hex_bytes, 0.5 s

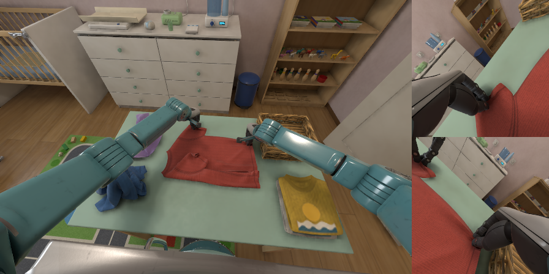R 193 578 423, 0 100 0, 9 0 100, 0, tips 15 39 125, 20 52 126, 4 50 125. L -55 579 519, 0 100 1, -35 0 -94, 0, tips 15 -38 125, 23 -50 125, 5 -49 125. Base. Camera 1375, 0 79 61, 100 0 0

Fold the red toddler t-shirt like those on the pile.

7F97E97767B67ED7FDFFF80080080080080080080080080081083071283D804802FFF800800800800800800800800800800800800
